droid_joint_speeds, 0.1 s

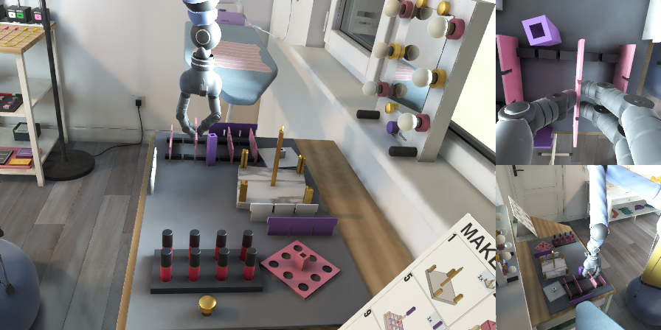R joints -24 116 -1 115 -57 13 -12, 546 -623 839, -3 3 -100, -71 70 4, 0, tips 0 -12 176, 15 9 178, -15 9 178. Torso joints 609. Base. Camera -219 -1343 1337, 71 49 -50, 61 -78 11

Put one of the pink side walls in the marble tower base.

[0.43, 0.10, -0.12, -0.06, -0.23, 0.31, -0.08, 1.00, 0.000, 0.000, 0.000, 0.000, 0.000, 0.000, 0.000, 0.000, 0.000, -0.001, 0.000, 0.000, 0.00]
